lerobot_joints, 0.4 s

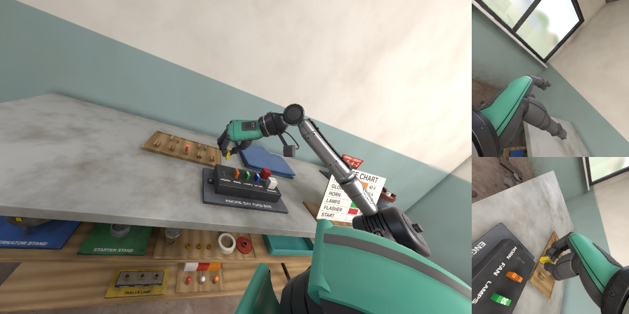R joints 125 117 -74 118 108 -70 -53, 443 -494 886, 33 -31 -89, 70 71 1, 2, tips 14 38 123, 24 55 125, 6 55 125, -10 42 56, -22 41 51. L joints 50 19 -28 144 -17 -74 112, 567 79 998, 77 -64 -2, -63 -75 -20, 96, tips 15 12 123, 24 -105 124, 6 -106 125, -10 -40 66, -21 -39 60. Torso joints 58. Base. Head -59 14. Camera 236 -80 1094, 35 -84 -42, -79 -51 35
{"right_j1.pos": 124.5, "right_j2.pos": 117.4, "right_j3.pos": -74.5, "right_j4.pos": 117.6, "right_j5.pos": 107.6, "right_j6.pos": -70.0, "right_j7.pos": -52.9, "right_grip.pos": 2, "right_thumb_x.pos": 14.5, "right_thumb_y.pos": 37.8, "right_thumb_z.pos": 123.3, "right_index_x.pos": 23.9, "right_index_y.pos": 54.7, "right_index_z.pos": 125.3, "right_middle_x.pos": 5.7, "right_middle_y.pos": 55.4, "right_middle_z.pos": 124.7, "right_ring_x.pos": -10.3, "right_ring_y.pos": 42.0, "right_ring_z.pos": 56.5, "right_little_x.pos": -21.8, "right_little_y.pos": 41.3, "right_little_z.pos": 51.5, "left_j1.pos": 50.4, "left_j2.pos": 19.1, "left_j3.pos": -27.8, "left_j4.pos": 144.4, "left_j5.pos": -17.4, "left_j6.pos": -73.8, "left_j7.pos": 112.4, "left_grip.pos": 100, "left_thumb_x.pos": 15.1, "left_thumb_y.pos": 12.3, "left_thumb_z.pos": 123.0, "left_index_x.pos": 23.9, "left_index_y.pos": -105.4, "left_index_z.pos": 124.4, "left_middle_x.pos": 5.9, "left_middle_y.pos": -106.2, "left_middle_z.pos": 125.3, "left_ring_x.pos": -10.1, "left_ring_y.pos": -40.3, "left_ring_z.pos": 66.2, "left_little_x.pos": -21.3, "left_little_y.pos": -39.5, "left_little_z.pos": 59.7, "t1.pos": 57.8, "forward.pos": 0.0, "left.pos": 0.0, "turn_left.pos": 0.0, "pan.pos": -59.4, "tilt.pos": 13.8}

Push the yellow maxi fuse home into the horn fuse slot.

{"right_j1.pos": 125.0, "right_j2.pos": 123.2, "right_j3.pos": -79.1, "right_j4.pos": 122.6, "right_j5.pos": 107.6, "right_j6.pos": -66.6, "right_j7.pos": -55.0, "right_grip.pos": 0, "right_thumb_x.pos": 21.6, "right_thumb_y.pos": 78.7, "right_thumb_z.pos": 98.4, "right_index_x.pos": 18.3, "right_index_y.pos": 32.4, "right_index_z.pos": 114.1, "right_middle_x.pos": 4.7, "right_middle_y.pos": 34.3, "right_middle_z.pos": 111.7, "right_ring_x.pos": -10.0, "right_ring_y.pos": 41.9, "right_ring_z.pos": 56.4, "right_little_x.pos": -21.1, "right_little_y.pos": 40.5, "right_little_z.pos": 52.2, "left_j1.pos": 50.7, "left_j2.pos": 19.0, "left_j3.pos": -27.8, "left_j4.pos": 144.5, "left_j5.pos": -17.3, "left_j6.pos": -74.1, "left_j7.pos": 112.3, "left_grip.pos": 100, "left_thumb_x.pos": 15.0, "left_thumb_y.pos": 12.0, "left_thumb_z.pos": 123.1, "left_index_x.pos": 23.1, "left_index_y.pos": -105.7, "left_index_z.pos": 124.2, "left_middle_x.pos": 6.0, "left_middle_y.pos": -106.2, "left_middle_z.pos": 125.3, "left_ring_x.pos": -10.5, "left_ring_y.pos": -40.8, "left_ring_z.pos": 66.3, "left_little_x.pos": -21.5, "left_little_y.pos": -38.8, "left_little_z.pos": 60.3, "t1.pos": 57.1, "forward.pos": -0.1, "left.pos": 0.1, "turn_left.pos": 0.0, "pan.pos": -59.4, "tilt.pos": 13.8}
